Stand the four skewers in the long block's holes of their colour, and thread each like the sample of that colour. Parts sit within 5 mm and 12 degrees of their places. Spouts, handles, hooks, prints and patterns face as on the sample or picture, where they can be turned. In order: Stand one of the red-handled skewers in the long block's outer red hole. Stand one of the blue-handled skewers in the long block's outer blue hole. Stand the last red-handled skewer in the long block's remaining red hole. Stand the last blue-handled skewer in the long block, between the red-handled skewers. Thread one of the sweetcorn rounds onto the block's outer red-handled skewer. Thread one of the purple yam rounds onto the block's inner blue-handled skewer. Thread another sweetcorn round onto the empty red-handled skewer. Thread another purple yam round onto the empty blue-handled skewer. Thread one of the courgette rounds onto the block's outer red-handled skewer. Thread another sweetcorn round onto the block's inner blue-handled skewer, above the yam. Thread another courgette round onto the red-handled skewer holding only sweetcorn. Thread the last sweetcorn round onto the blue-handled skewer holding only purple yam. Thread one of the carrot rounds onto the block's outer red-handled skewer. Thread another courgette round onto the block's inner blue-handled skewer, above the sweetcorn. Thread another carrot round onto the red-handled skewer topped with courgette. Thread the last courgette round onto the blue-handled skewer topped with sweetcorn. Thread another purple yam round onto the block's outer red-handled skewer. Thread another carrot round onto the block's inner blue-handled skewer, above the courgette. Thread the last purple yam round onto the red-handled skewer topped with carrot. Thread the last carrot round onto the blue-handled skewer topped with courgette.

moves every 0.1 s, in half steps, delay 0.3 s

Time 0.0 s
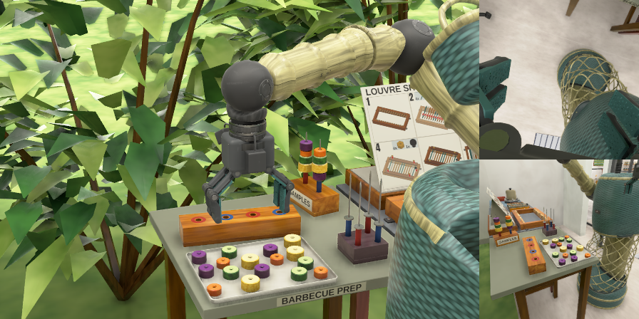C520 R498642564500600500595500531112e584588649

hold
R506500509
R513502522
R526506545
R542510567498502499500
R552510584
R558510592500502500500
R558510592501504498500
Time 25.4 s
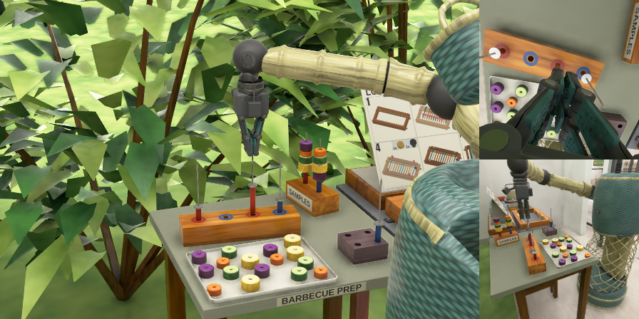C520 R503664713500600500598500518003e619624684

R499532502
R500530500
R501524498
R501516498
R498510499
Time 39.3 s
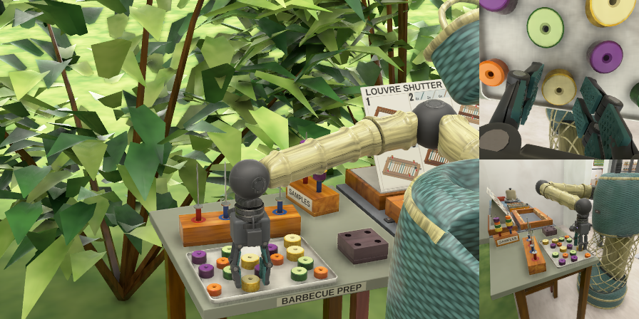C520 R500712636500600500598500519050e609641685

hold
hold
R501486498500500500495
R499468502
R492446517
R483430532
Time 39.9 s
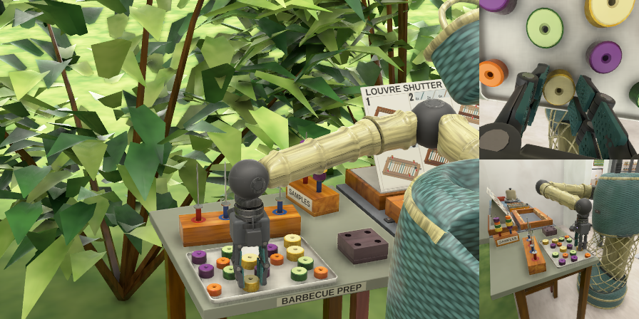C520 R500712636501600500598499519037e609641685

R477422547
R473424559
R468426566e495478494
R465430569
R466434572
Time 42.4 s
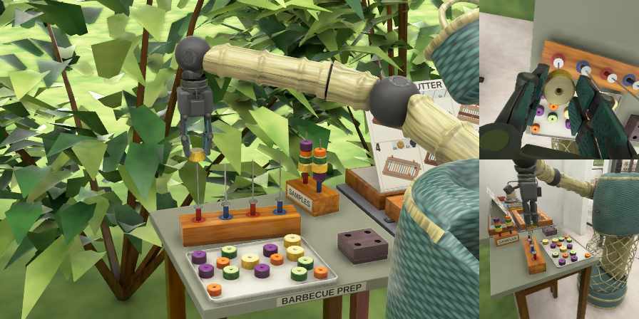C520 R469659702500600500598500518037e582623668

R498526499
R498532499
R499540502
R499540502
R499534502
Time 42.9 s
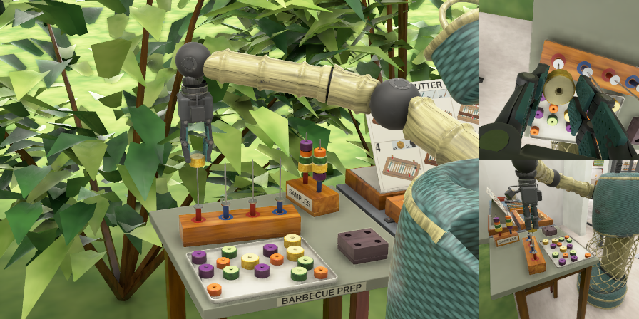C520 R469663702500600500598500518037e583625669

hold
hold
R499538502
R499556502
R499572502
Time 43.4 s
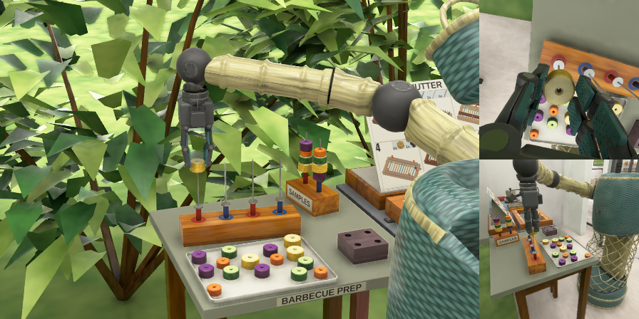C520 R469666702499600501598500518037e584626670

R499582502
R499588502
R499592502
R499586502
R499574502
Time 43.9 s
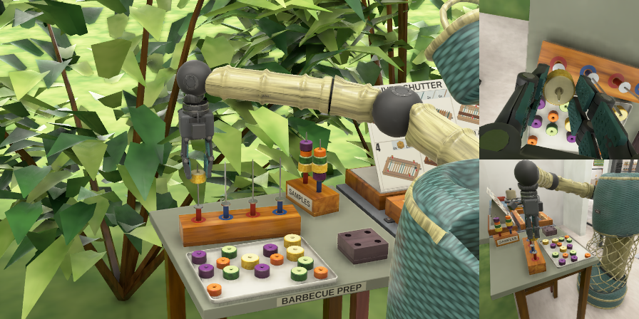C520 R469675702500600501598500518037e585630672

R500560500
R500548500
R500538500
hold
hold
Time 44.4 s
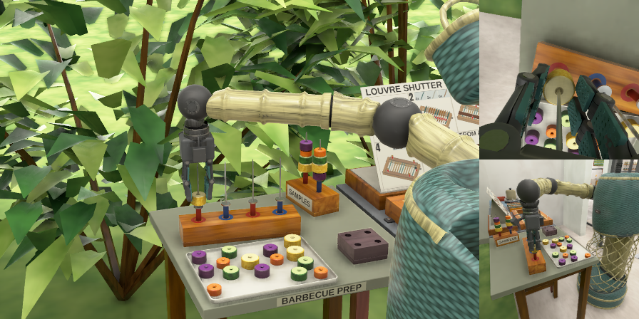C520 R469690702499600501598500518037e586638674

R499514502
R499504502498498499515
R499502502
R500500500
hold
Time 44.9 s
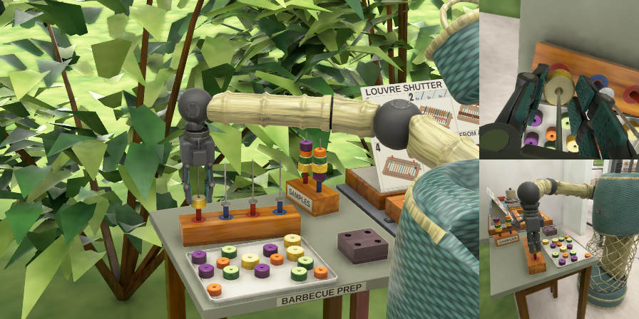C520 R469690702500600500598500518037e586638674

hold
hold
R500490493
R502476481
R506468459
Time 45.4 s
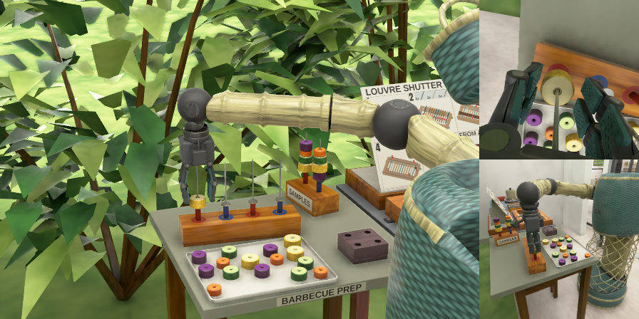C520 R469690703500600500598500519052e586638674

R506474439500498500492
R505500424498494499500
R504530415498488499500
R503554417498486499500e510528510
R502566424498484499500
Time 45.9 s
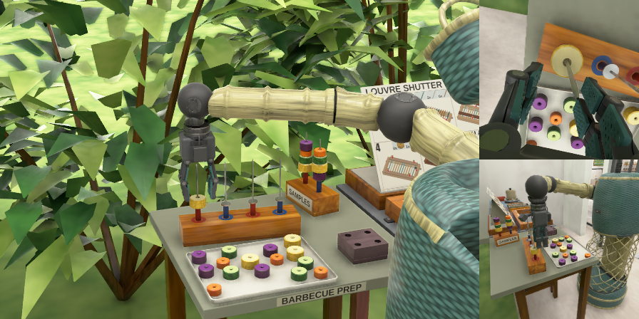C520 R470685690500600500598500521043e590634675

R500572437500486500500
R500568450500488500500
R501554466498492499500
R502536481498496499500
R500518493
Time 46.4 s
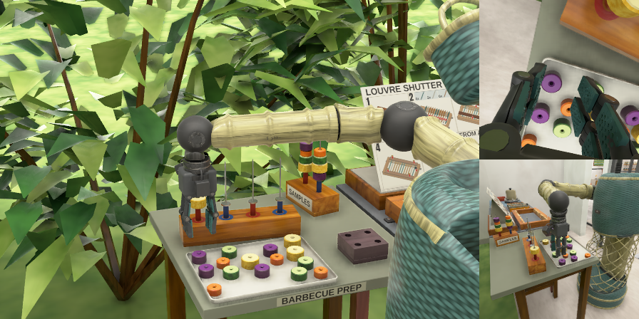C520 R471702671500600501594500533044e591642677

R500506497
hold
hold
R497508500
R497516500
R497522500
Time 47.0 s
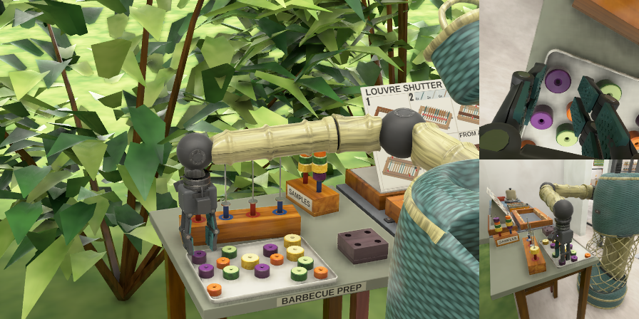C520 R471707669501600500594499535044e590644677

R500522500
R500514500
R500504500
hold
R501500498499500502484
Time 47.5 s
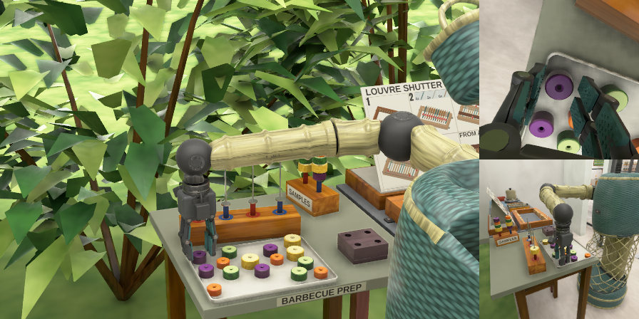C520 R470712669501600500594499535044e590647677

hold
R500500500
hold
hold
R500500500500500500493
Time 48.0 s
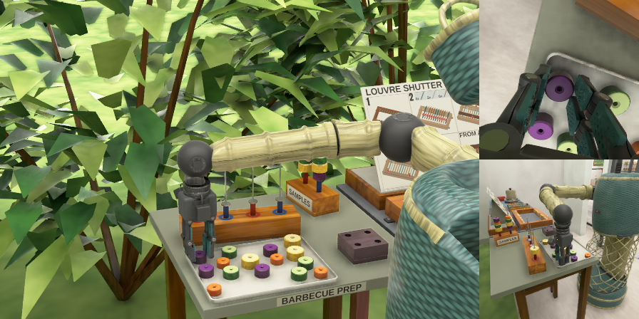C520 R470712669500600500594500535033e590647677

R500500500500500500504
hold
hold
hold
hold
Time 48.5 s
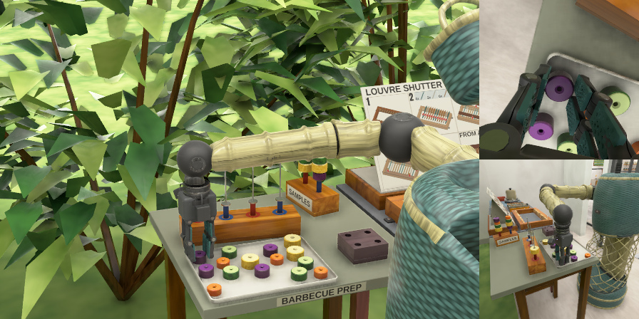C520 R470712669500600500594500535033e590647677

R500486500500500500490
R500466500
R502438504
R504416511
R510404520
R514402528
R515402539
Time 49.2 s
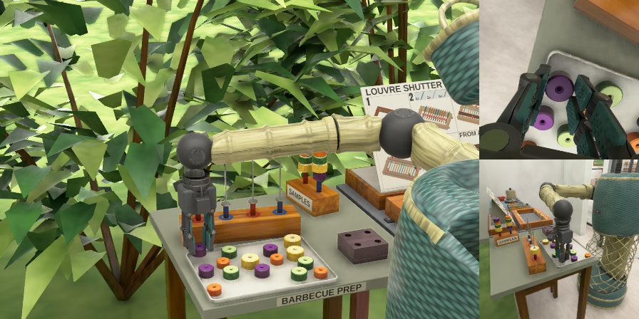C520 R470703669500600500594500535032e591641677

R519408544
R521412551
R525418557
R529426567
R532436574
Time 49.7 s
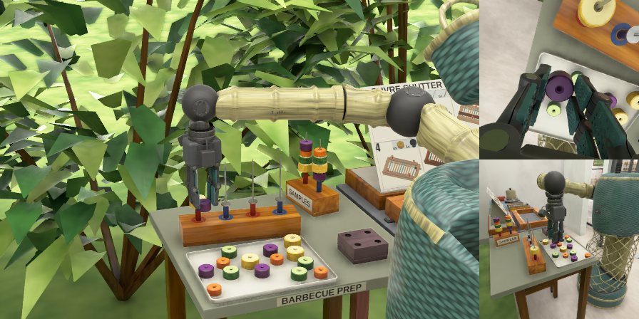C520 R475676679500600499594500535032e595628676

R534452578
R533472575
R525490559503500500500
R518502539
R508504516
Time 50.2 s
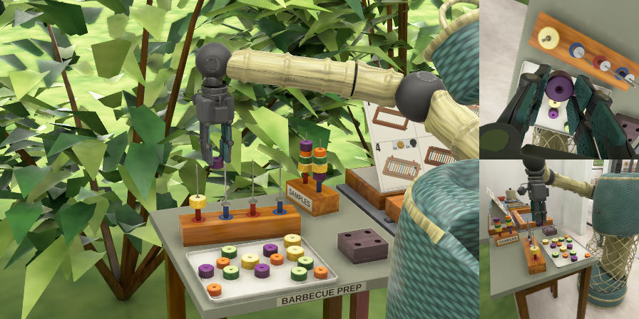C520 R483659698500600499594500535032e600622677

hold
R498500499
hold
hold
R501506498
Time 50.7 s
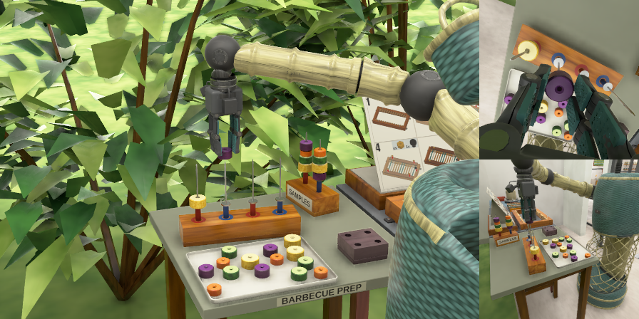C520 R487659706500600500594500535032e602622677

R500512497
R500518497
R500520497e502518507
R500528500
R500538500
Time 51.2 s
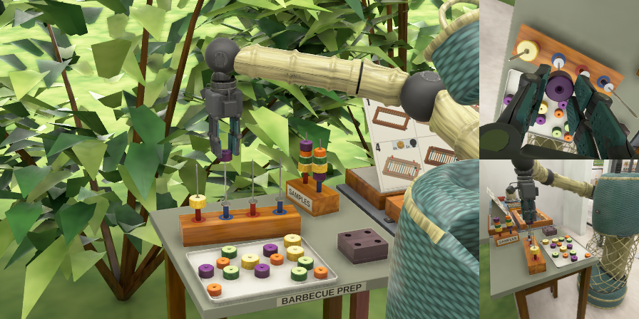C520 R487662705500600500594500535032e602623678

R500558500
R499570502
R500576503
R500576503
R500576500
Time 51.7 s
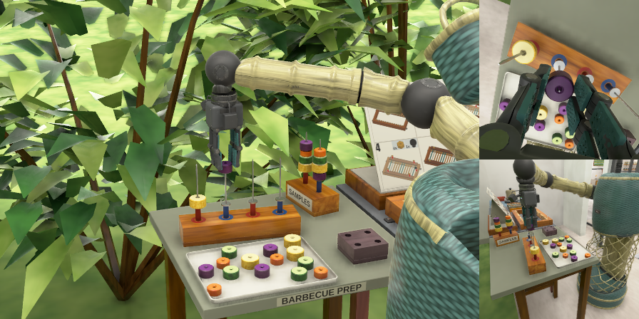C520 R487672705500600501594500535032e603629680

R500572500
R500562500
R500552500
R500540500
R500532500
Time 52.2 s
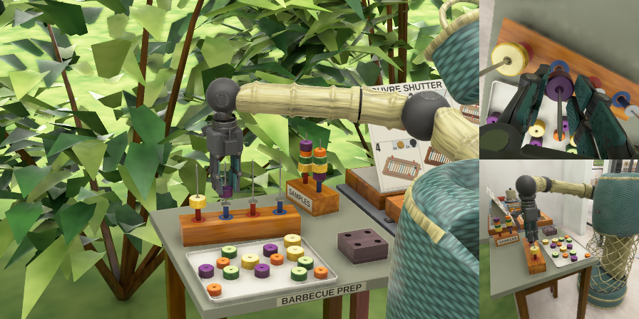C520 R487688705500600500594500535032e604637682

R500526500
hold
hold
R499514502
R499504502498500499513
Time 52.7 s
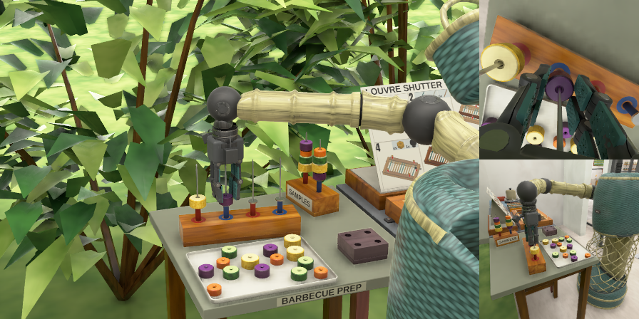C520 R487690705499600501594500535033e605638683

R500500500
hold
hold
hold
hold
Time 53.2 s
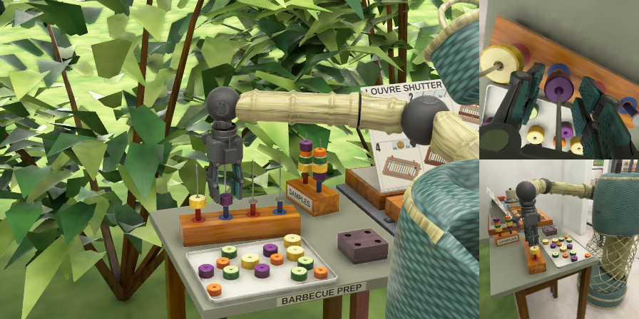C520 R487691705500600500594500535046e605638683

R504490491
R510478477
R524464458
R538458443500502500504
R557470441500504500500
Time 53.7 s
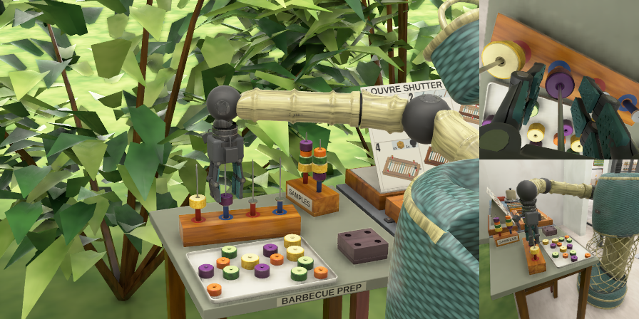C520 R488688703500600500594500535046e606637683

R571496446498506499500
R579526459497508500500e583516523
R581550473497510500500
R581568486498510499500
R574574496498510499500
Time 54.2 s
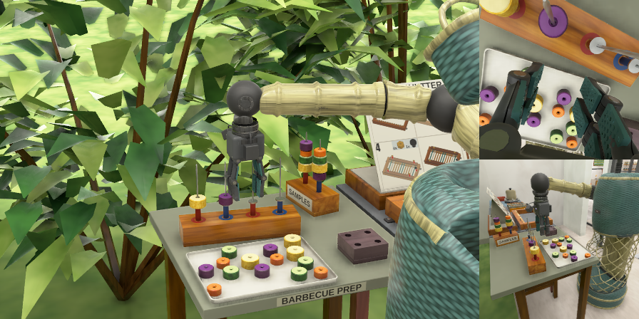C520 R503685689499600501595500531050e624633687

R568574499498508499500
R563566500498506499500
R550548497498504499500
R532526494
R514512495
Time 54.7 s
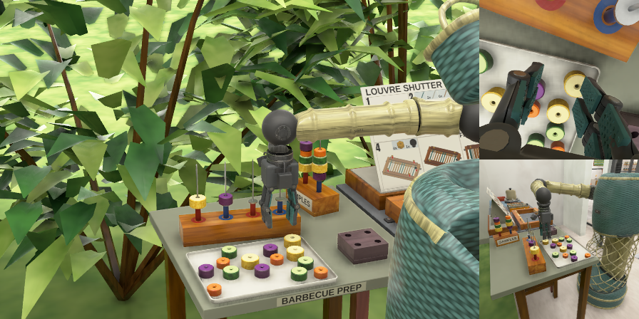C520 R523704687500600501597500523050e643642691

hold
hold
R500498500500502500500
hold
hold
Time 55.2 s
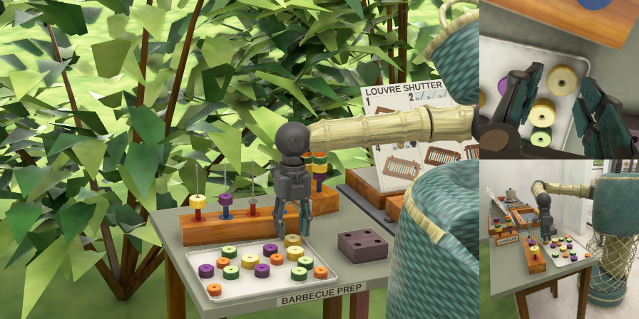C520 R527707687500600500597500522050e647644691

R503506502
R504512505e502512501
R502520504e499516502
R502524501e499516502
R500516500
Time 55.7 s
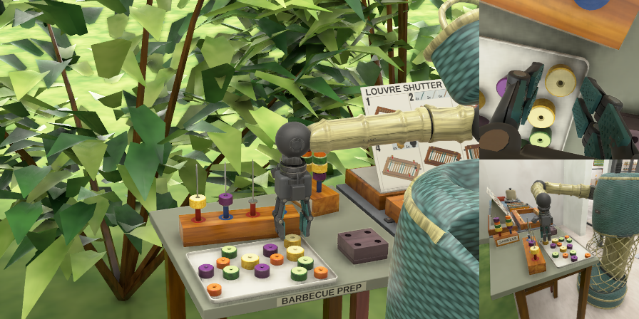C520 R528708687500600500598500522050e648645691

hold
hold
R500500497500500500484
hold
hold
hold
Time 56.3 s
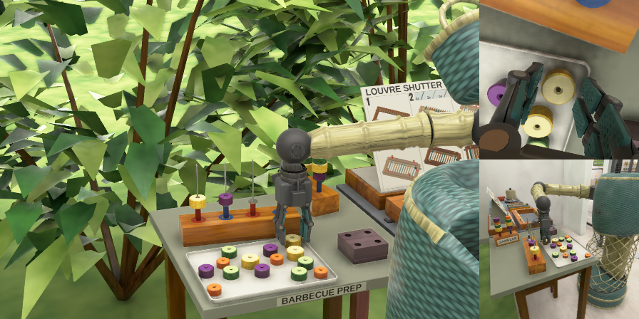C520 R528712687500600500598500522050e648647692

hold
hold
R500486500501500498497
R499468502501500498497
R497442500500500500497
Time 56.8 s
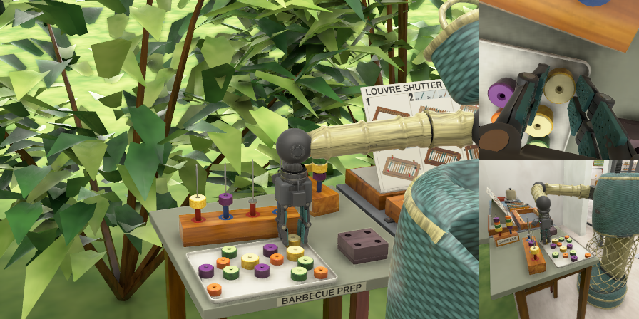C520 R528712687500600500598500522036e648647692

R496420502500500500497
R492406507500500500497e495458494
R487402510e488460493
R482402514
R477404520
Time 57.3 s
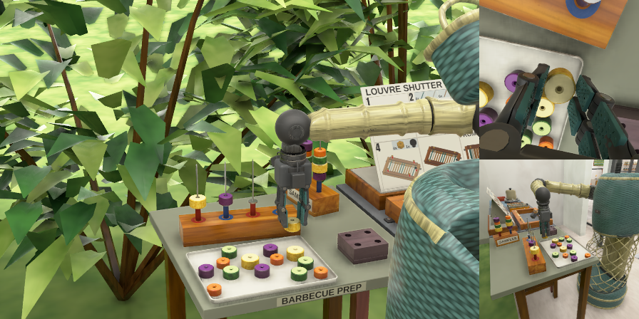C520 R527695688500600500598500522036e647638690

R471406525
R464412531
R455422539
R447432547
R440456553
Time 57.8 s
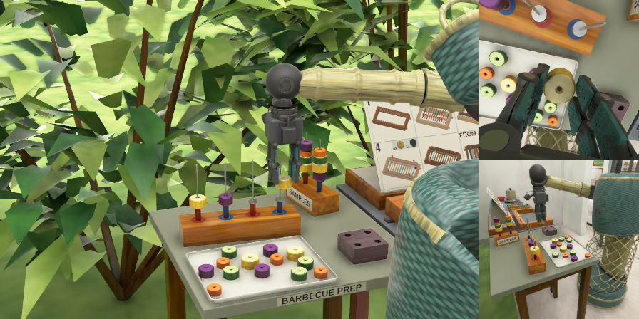C520 R520669694500600500598500522036e639625687

R439480551
R451498541
R469504527
R488504513
hold
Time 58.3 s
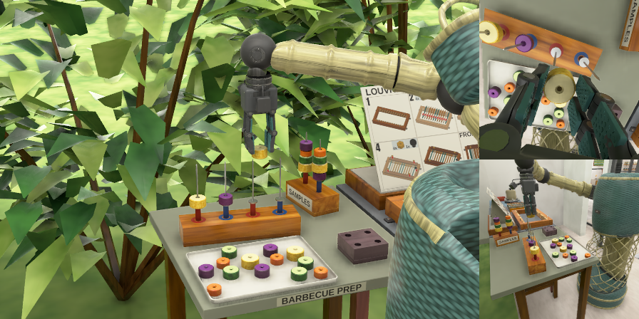C520 R507658706501600499598500522036e625621684

R500502500
hold
hold
hold
R500506500
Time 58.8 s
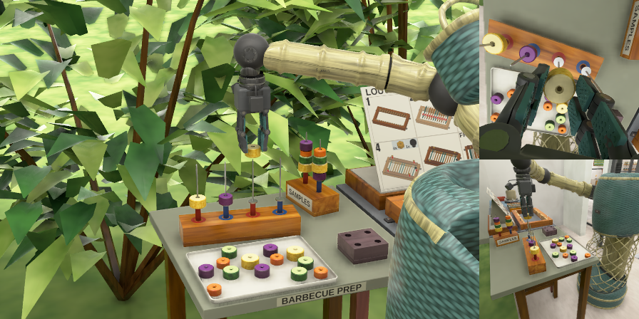C520 R504659709500600500598500522036e620621683

R498514499
R498518499
R500520500
R500526500
R500538500
R499542502
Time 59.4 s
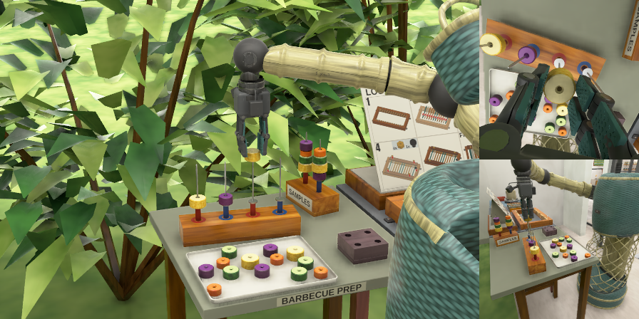C520 R504662709500600500598500522036e620622683

R499538502
R500530500
hold
hold
R499512502e498512503
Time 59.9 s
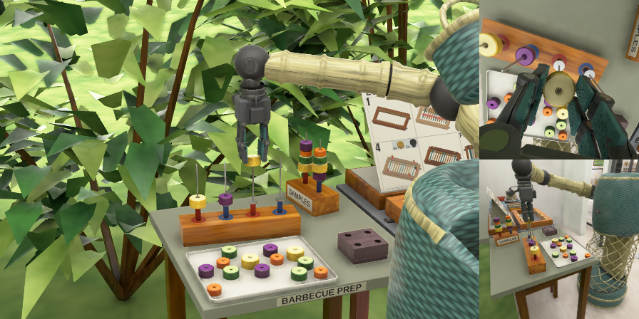C520 R504666709500600500598500522036e621625684

R499502502500500500515
R499500502
hold
hold
hold
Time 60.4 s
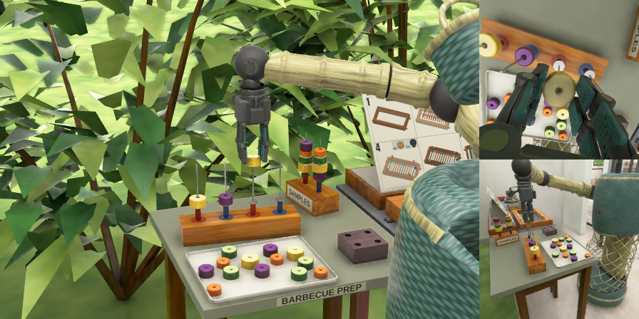C520 R504667709500600500598500521052e621626685

hold
R500486500
R500472500500500500467
R500478500
hold
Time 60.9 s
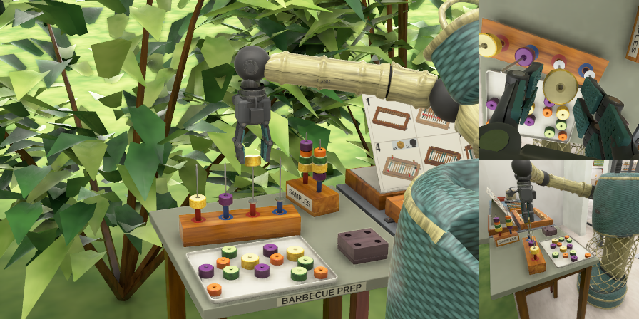C520 R504666709500600500598500522051e621625684

hold
hold
R498508499
R498522499
R500536500
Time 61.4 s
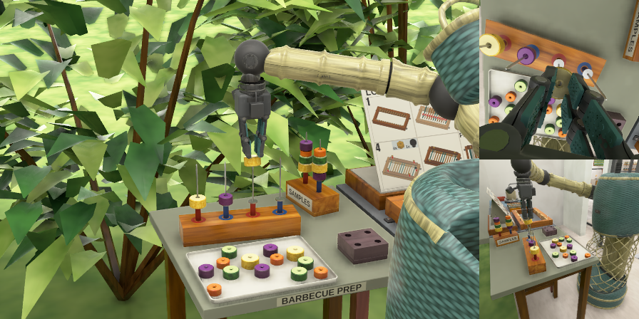C520 R504663709500600500598500522018e620624684

R502550501
R500574503
R498586503
R499588502
R499584502
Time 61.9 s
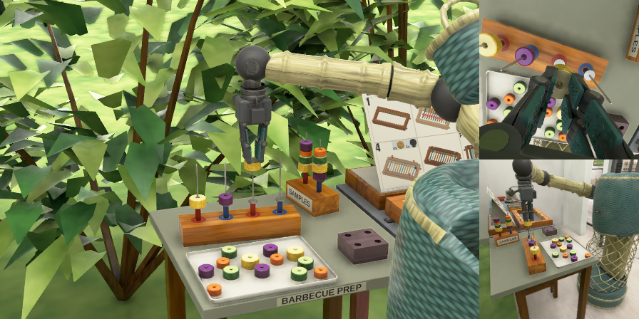C520 R504669709499600501598501521018e621627685

R499576502
R500568503
R500558503
R500550503
R500538503
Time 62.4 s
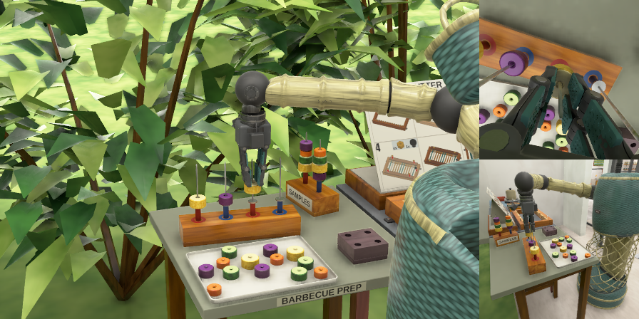C520 R504683709499600501598501522018e622633687

hold
hold
R500506503
R500494503
R500490503
hold
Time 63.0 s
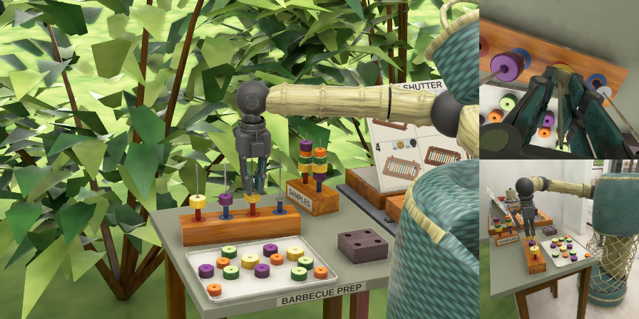C520 R504688709499600500598501522018e622636687

hold
hold
hold
hold
R502496487500500500527
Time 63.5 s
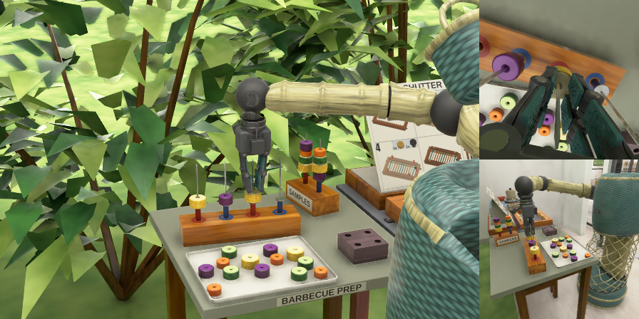C520 R504686709500600500598500521018e622635687

R506492472
R513494450500496500500
R518502430500492500507e524502505
R521522423498484499500e525512507
R521542426498474499500e524522508
